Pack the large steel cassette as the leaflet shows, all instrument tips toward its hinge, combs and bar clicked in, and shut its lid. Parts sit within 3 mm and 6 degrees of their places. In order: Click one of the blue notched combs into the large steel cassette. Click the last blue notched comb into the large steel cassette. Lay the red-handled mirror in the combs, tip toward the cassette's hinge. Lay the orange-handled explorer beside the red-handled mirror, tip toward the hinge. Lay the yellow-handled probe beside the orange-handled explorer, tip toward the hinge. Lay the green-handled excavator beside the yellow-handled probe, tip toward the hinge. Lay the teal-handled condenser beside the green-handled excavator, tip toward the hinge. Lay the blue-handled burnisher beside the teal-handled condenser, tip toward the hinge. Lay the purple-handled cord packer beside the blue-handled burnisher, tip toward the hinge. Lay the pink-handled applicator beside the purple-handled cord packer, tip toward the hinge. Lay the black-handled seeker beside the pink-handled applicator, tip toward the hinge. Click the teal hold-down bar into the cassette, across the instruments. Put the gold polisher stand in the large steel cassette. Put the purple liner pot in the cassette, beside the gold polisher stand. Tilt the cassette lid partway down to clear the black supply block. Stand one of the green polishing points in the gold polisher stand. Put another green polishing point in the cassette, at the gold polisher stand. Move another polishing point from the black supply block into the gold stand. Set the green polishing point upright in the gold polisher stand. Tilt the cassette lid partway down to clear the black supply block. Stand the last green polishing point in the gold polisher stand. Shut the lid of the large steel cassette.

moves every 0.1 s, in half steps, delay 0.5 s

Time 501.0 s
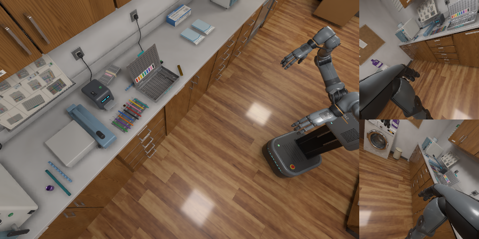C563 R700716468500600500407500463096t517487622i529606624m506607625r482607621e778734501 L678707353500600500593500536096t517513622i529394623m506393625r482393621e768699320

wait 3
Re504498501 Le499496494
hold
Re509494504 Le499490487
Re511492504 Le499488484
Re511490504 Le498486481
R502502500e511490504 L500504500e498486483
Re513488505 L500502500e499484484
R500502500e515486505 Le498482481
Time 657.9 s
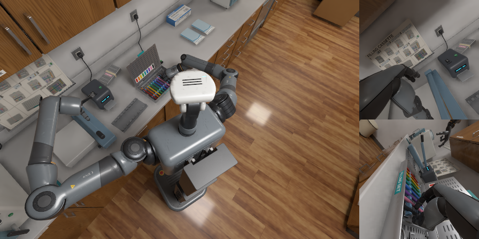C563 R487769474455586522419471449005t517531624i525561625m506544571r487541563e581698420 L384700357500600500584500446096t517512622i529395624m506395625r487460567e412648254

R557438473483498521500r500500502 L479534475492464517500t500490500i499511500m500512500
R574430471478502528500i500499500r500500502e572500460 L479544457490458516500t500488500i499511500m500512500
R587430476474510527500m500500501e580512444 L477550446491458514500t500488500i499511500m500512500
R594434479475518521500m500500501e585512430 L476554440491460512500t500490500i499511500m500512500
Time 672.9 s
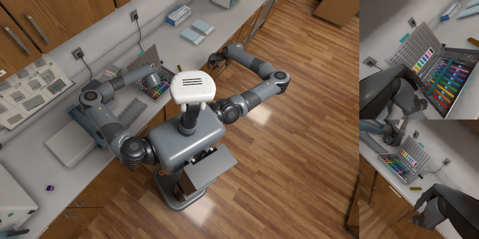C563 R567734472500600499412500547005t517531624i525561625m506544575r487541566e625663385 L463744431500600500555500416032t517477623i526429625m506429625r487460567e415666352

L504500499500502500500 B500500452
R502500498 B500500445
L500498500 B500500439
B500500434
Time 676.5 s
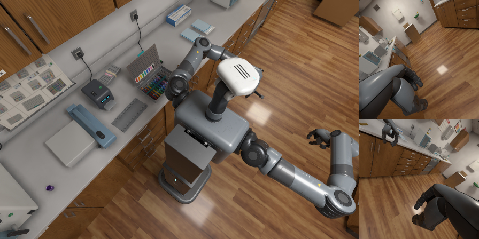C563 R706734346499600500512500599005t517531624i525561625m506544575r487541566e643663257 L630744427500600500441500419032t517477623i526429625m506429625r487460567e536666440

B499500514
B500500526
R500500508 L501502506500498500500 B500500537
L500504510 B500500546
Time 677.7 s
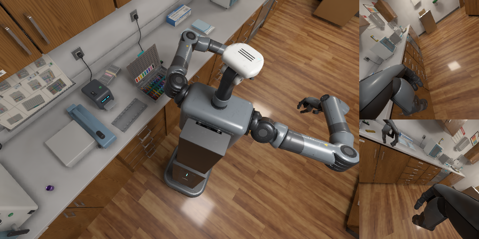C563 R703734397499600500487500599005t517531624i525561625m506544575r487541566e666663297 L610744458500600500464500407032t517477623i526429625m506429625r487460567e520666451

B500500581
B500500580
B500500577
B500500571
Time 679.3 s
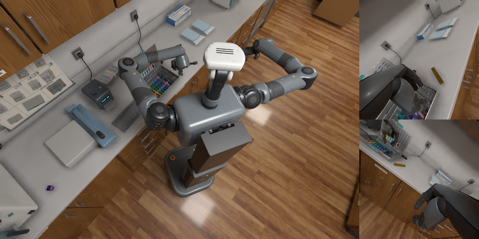C563 R618734490500600499422500563005t517531624i525561625m506544575r487541566e659662393 L509744469500600500538500408032t517477623i526429625m506429625r487460567e447666400

hold
hold
L505502497498500498500
L511506494498498491500
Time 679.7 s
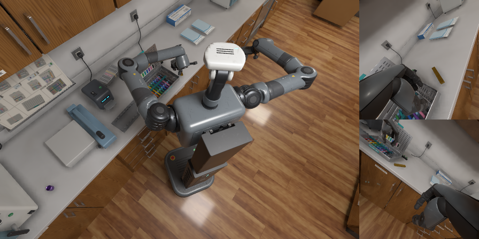C563 R618734490499600499422500562005t517531624i525561625m506544575r487541566e659663394 L509744469500600500539500408032t517477623i526429625m506429625r487460567e447666399

L523510489495496485500e500506500
L532514482491494477500e502508502
L546518477486490468500e502512502
L557518473484488462500e500520500
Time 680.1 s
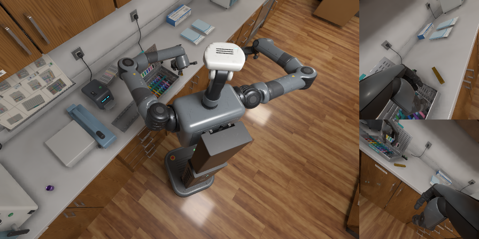C563 R618734490500600499422500563005t517531624i525561625m506544575r487541566e659663394 L509744469500600500539500408032t517477623i526429625m506429625r487460567e447666400

L568514470482484453500e497524497
Re500500500 L576508469479478446500e497524497
L584500471476472440500e498526498
L587490474471468434500e500532498
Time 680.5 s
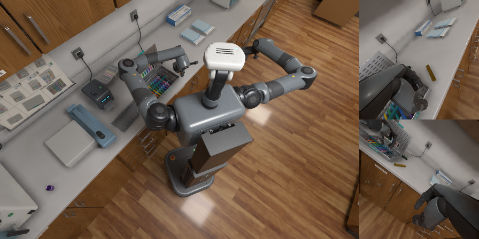C563 R618734490500600499422500563005t517531624i525561625m506544575r487541566e659663394 L515746466514599495541490410032t517477623i526429625m506429625r487460567e447667400

L590474483466460429500e499534496
L585462494463454425500e497538493
L578450511460446422500e496538491
L564444528454440418500e500542492
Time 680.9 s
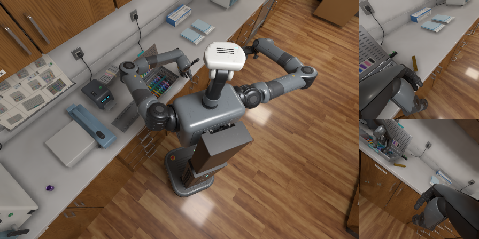C563 R618734490500600499422500563005t517531624i525561625m506544575r487541566e659662394 L532749459549586486545461419032t517477623i526429625m506429625r487460567e447672400

L545438547450434418500e500544490
L523438564448430419500e501544488
L504440577446428419500e503544488
L491442582446430421500e504542489
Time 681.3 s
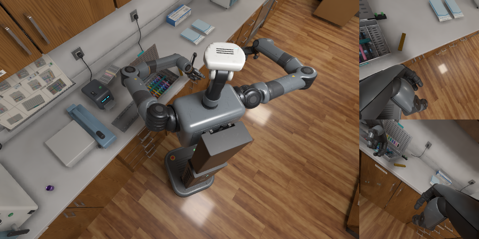C563 R618734490499600499422500563005t517531624i525561625m506544575r487541566e659663394 L553741456589544491534421448032t517477623i526429625m506429625r487460567e447679399

L483444578447434423500e510538492
L479448569450436428500
L476460556452438437500
L473480539453442445500e511522498
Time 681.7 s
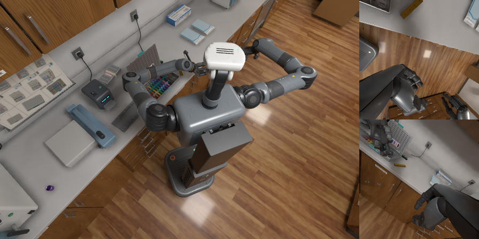C563 R618734490499600499422500563005t517531624i525561625m506544575r487541566e659663394 L561726469594491533493401492032t517477623i526429625m506429625r487460567e447687397

L470506524449444454500e511524496
L469532512443446463500e515522499
L468550505435448468500e518520500
L469564501431450467500e522524501
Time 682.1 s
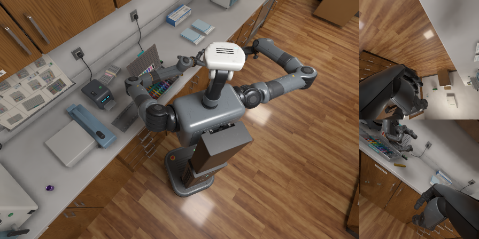C563 R618734490500600499422500563005t517531624i525561625m506544575r487541566e659663394 L556714487554471579440421512032t517477623i526429625m506429625r487460567e449695396

L471568500428452464500e526524502
L473568500428454462500e528524502
L475562495430458462500e527522500
L472554486434462465500e521520498
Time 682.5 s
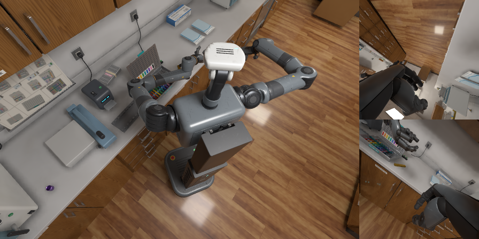C563 R618734490500600499422500562005t517531624i525561625m506544575r487541566e659663394 L548717493511498599414449508032t517477623i526429625m506429625r487460567e452698396

L465544480437466470500e513518495
L458536477440472473500e506518493
L456524476448478474500e498514489
L455516474456484478500e492512488
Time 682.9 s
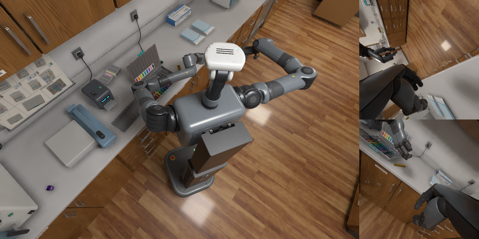C563 R618734490500600499422500563005t517531624i525561625m506544575r487541566e659663394 L541734493484551585403476496032t517477623i526429625m506429625r487460567e457704396

L461508473461488481500e492510490
L467504474465492482500e492508490
L472500478471494483500e493506492
L478498481477496485500e493506492
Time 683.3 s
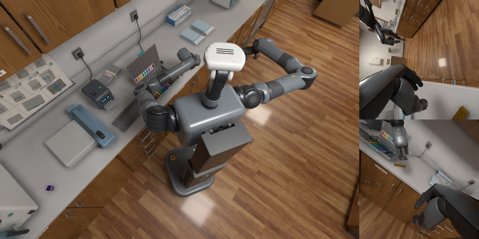C563 R618734490499600499422500562005t517531624i525561625m506544575r487541566e659663394 L533745487484586548402493480032t517477623i526429625m506429625r487460567e460708395

L485496484484498488500e495504495
L490496488489500494500e497502495
L493498492493500496500
hold
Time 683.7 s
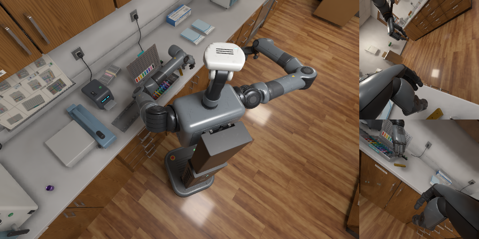C563 R618734490500600499422500562005t517531624i525561625m506544575r487541566e659663394 L525747480494598521404500473032t517477623i526429625m506429625r487460567e458711392

hold
hold
L496510507
L491522521500502500500
